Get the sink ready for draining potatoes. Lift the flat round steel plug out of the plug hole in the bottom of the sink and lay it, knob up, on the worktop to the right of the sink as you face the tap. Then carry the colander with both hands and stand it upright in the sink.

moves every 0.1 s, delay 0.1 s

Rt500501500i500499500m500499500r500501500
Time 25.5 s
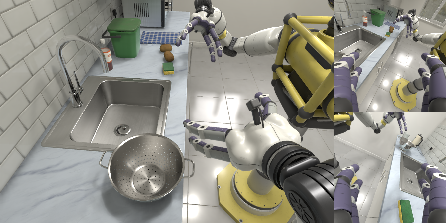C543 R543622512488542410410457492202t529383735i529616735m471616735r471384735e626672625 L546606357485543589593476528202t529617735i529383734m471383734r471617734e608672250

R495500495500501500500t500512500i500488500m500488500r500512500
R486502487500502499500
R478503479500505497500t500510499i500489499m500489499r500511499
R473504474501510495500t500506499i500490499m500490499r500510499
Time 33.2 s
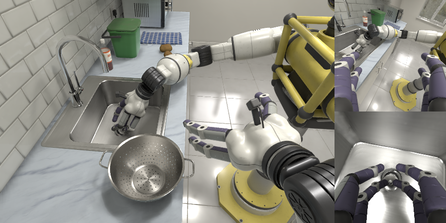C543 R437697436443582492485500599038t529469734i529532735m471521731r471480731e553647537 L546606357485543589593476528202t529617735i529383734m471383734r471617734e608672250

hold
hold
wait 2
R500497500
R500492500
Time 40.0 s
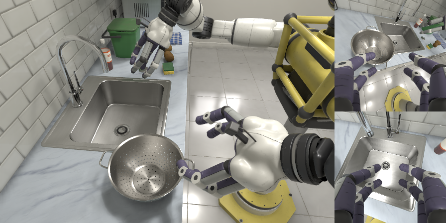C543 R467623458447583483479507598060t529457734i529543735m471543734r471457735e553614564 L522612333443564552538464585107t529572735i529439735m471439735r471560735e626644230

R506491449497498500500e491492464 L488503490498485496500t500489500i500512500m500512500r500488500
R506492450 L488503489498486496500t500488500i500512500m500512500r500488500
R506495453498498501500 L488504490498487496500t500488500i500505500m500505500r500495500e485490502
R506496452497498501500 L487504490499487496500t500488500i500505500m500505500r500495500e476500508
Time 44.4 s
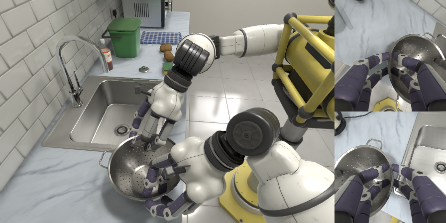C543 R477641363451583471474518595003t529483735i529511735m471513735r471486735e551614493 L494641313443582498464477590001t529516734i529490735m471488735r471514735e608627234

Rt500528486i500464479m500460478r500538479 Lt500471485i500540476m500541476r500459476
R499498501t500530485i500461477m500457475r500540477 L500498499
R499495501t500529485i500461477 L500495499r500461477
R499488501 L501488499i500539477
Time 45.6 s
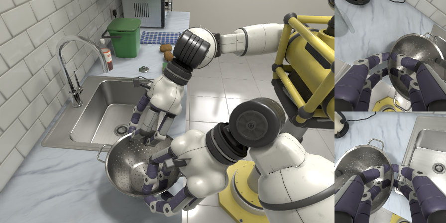C543 R477635363452583471474518595000t528488733i529510734m471511734r471490733e552610491 L495634313443582498464477591000t529513734i529491734m471490733r471511733e605626235

R487495537500501500500 L486495536
R485494543 L484494543499500500500
R484494548500502500500e493503539 L482493547500501500500e457492529
R483496550i500460476m500457475r500538479e494502540 L481495549500501500500t501472485m500538478r500461478e465480523
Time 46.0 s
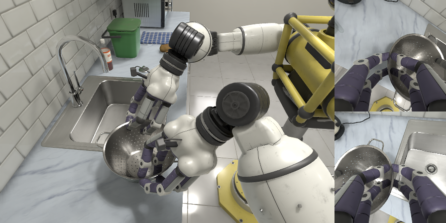C543 R473633375451582472475517595000t528488733i529510734m471511734r471490733e549612502 L490633324443582498465477591000t529513734i529491734m471490733r471511733e589628245

R484496548500502500500e496504538 L481496547500502500500e467480525
R484497548e498504536 L481497546e467490528
R483500548500502499500e499505536 L480500547501502501500
R482501549500503499500e500505534 L479501547501502501500e471492530
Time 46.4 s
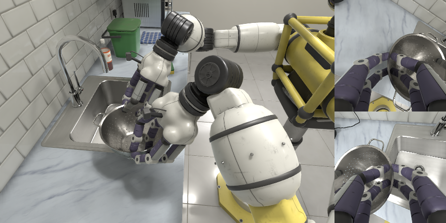C543 R465631398450582473477518596000t528488733i529510734m471511734r471489733e547614520 L481631348443582499467478592000t529512733i529491734m471490733r471511733e573621257

R481503548e501506534 L478502547501502501500e474486529
R481505547501503500500e502506532 L478505546501502501500e475492531
R480508546e503508531 L477508545501502501500e476500533
R480511544500503500500e504509529 L477511542501502501500e478504532
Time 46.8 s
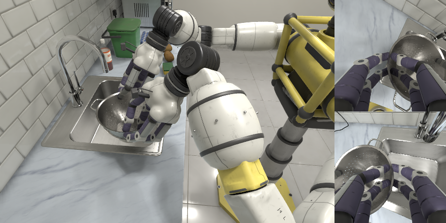C543 R458632417450583474480518596000t528488733i529510734m471511734r471489733e548617535 L472632366443582500469479593000t529512733i529491734m471490733r471511733e560617272

R480514543e505512529 L477515541501502501500
R480518543501503501500e505511527 L477519541501502501500
R481524540501503501500e506514526 L478525539501502502500
R484529536500503501500e507519525 L481530535501502502500
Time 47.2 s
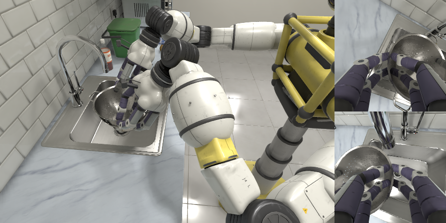C543 R448639439449583476483518597000t528488733i529510734m471511734r471489733e550621547 L461639388444583502472479594000t529512733i529491734m471490733r471511733e550618288

R487535533e509523526 L485536532
R490540530500502501500e510525524 L488540529
R493544524t502528486i499460476m499457475r499537480e510526520 L492545523501501501500
R496546518i499460476m499457474r499537480e510527516 L495547517
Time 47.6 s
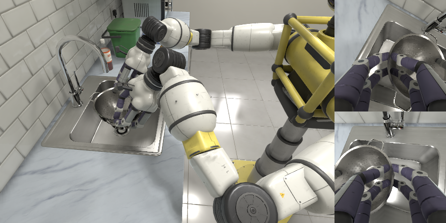C543 R442654454449583477485518597000t528488733i529510734m471511734r471489733e553631558 L453654402444583503474479594000t529513733i529491734m471490733r471511733e546625299

R498547513e510526513 L498549512
R499544508i499461476m499457474r499537479e509523510 L499546508
R500534504i499460476m499457474r499537479 L500536504
R501526502 L501528501
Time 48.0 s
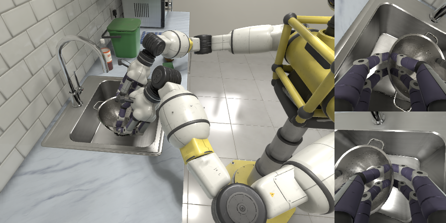C543 R440672460448582477485518597000t529488733i529510734m471511734r471489733e558642564 L452672408443582503475479594000t529512733i529491734m471490733r471511733e546635302

R500517500i499459476m499456474r499537480 L501518500t501471484i499539476m499538478
R500512500 L501512499i499539476m499538478
Ri499459475m499457475r499537480 L501507500501500500500i499540476m499537479r499462479
R500507500i499459475m499457475r499537480 L500507500
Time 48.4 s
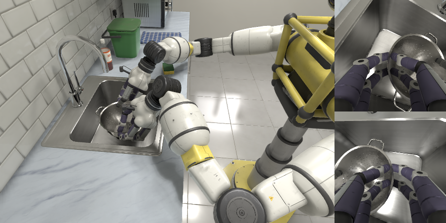C543 R440682460448582477485518597000t529488733i529510734m471511734r471489733e559646565 L452682409443582504475478594000t529512733i529491734m471490733r471511733e548639301

Ri499459475m499457475r499536480
Ri499459476m499457475r499536481
R499500500500500500500i499459476m499457475r499536481 L499500500500500500500
Ri499459475m499457475r499536481
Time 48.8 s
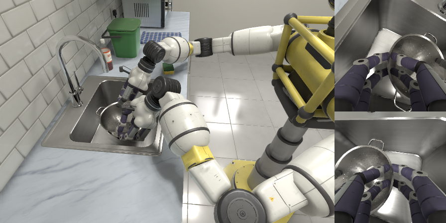C543 R440683461449583477485518597000t529488733i529510734m471511734r471489733e559646564 L452682409444582505475477594000t529512733i529491734m471490733r471511733e548640301

R499501500500501501500i499460475m499457474r499537480
Ri499460476m499457474r499537480
Ri499459475m499457474r499537480
Ri499459475m499457474r499537480 L500501500
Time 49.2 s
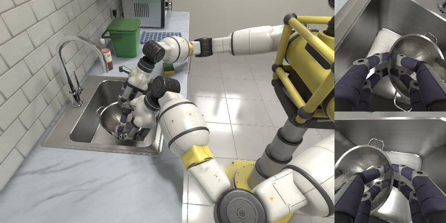C543 R440682461449583477485517597000t529488733i529510734m471511734r471489733e559646564 L452682409444583505476477594000t529512733i529491734m471490733r471511733e548639301

R500500500i499459475m499457474r499537480 L500500500500500500500
Ri499459475m499457474r499537480
Ri500460475r500536480 Lt501472484m500536479
Rt502527485m500458474 Li500539476r500463479
R500500500500500500500 L500500500500500500500
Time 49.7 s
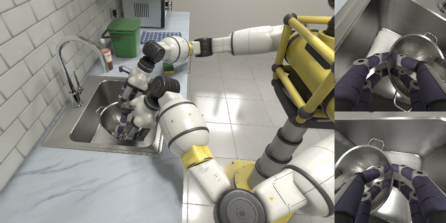C543 R440682461449583477485517597000t529488733i529510734m471511734r471489733e559646564 L452682409444583505476478594000t529512733i529491734m471490733r471511733e548639301

Rr500535480 Li500538476
Ri500461476
Lr500464479
Rt501525486i500462477m500461476r500533482 Lt501474485i500537478m500534481r500466481
Rt501511494i500482491m500481490r500515493 Lt500488494i500517491m500516492r500484492
Rt500498500i500502500m500503500r500498500 Lt500502500i500498500m500498500r500502500
Rt500496500i500504500m500505500r500495500 Lt500504500i500496500m500496500r500504500
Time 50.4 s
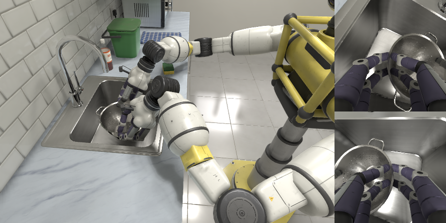C543 R440682461449583477485517597000t529488733i529511734m471511734r471488733e559646564 L452682409445583505476478594000t529513733i529490733m471489733r471512733e548639301

Rt500495500i500505500m500506500r500494500 Lt500506500i500494500m500494500r500506500
Rt500490500i500511500m500512500r500489500 Lt500510500i500488500m500489500r500510500
Rt500492501i500511501m500510501r500491501 Lt500508501i500488501m500489501r500509501
Ri500507501m500507501 Li500492501m500493501
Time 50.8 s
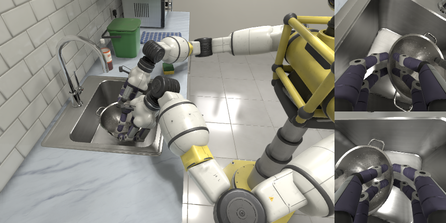C543 R440682461449583477485517597014t529479733i529519734m471520734r471480733e559646564 L452682409444583505476478594016t529522733i529481733m471481733r471520733e548639301

Rm500502500r500498501 Lm500497501
R499497501500500501500 L501497498500499501500
R499492504500501501500m500499500 L502492496500499502500
R499482504 L502483495i500501500
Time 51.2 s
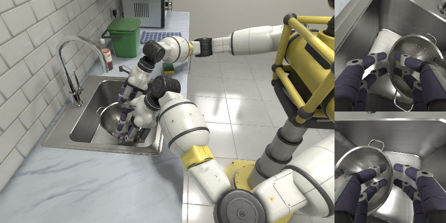C543 R440682461448583478485517597022t529476734i529524735m471524734r471476734e559646564 L452681408443582505475477594023t529524734i529476734m471476734r471524734e548639300

R500471503 L501473496
R503461502r500501500e496481502 L502463495
R507455502500500500500e495476503 L505456494
R512451506e496476505 L508453489
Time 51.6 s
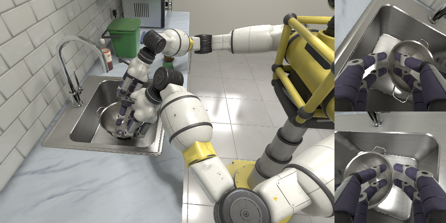C543 R441668463448582478486518597022t529476734i529524735m471524734r471476734e558641565 L453668406442582505476477594023t529524734i529476734m471476734r471524734e547634299

R517453511e499478510 L511454485
R521457517e502480516 L514457482
R522460521e504482519 L515458480
R522462523e505484519 L516460479
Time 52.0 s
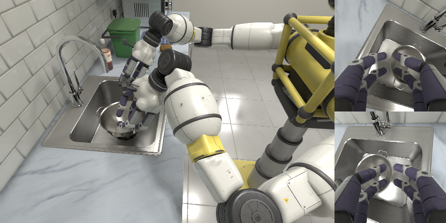C543 R449648468447582478486517597022t529476734i529524735m471523734r471477734e557631570 L458648399442581505476477594022t529524734i529476734m471476734r471524734e548625294

R521466522e505485517 L515463480
R517472519e504485514 L512471483
R512480514 L509478487
R507489509 L505488492
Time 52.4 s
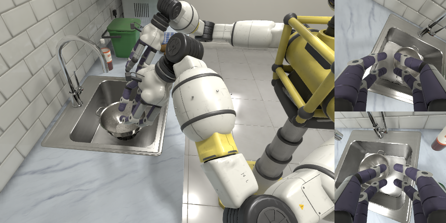C543 R457634477447582477486518597022t529476734i529524735m471523734r471477734e560625579 L464634391442581506476476594022t529524734i529476734m471476734r471524734e550618288

R502496504
hold
hold
L500500500
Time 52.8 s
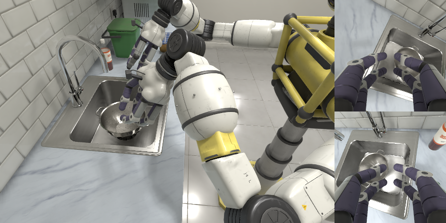C543 R458632478448582477486518597022t529476734i529524735m471523734r471477734e560624580 L465632390443582505475477594022t529524734i529476734m471476734r471524734e550616287

hold
R500500500
hold
hold
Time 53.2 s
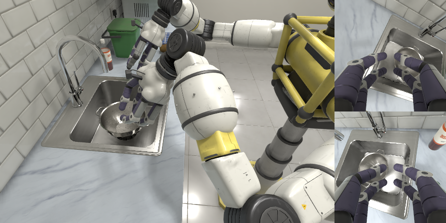C543 R458632478448582478486518597022t529476734i529524735m471523734r471477734e560624580 L465632390443582505475477594022t529524734i529476734m471476734r471524734e550616287

hold
hold
hold
hold
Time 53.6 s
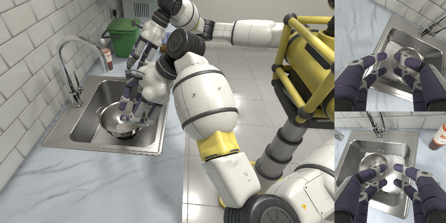C543 R458632478448582478486517597022t529476734i529524735m471523734r471477734e560624580 L465632390443582505475477594022t529524734i529476734m471476734r471524734e550616287

done
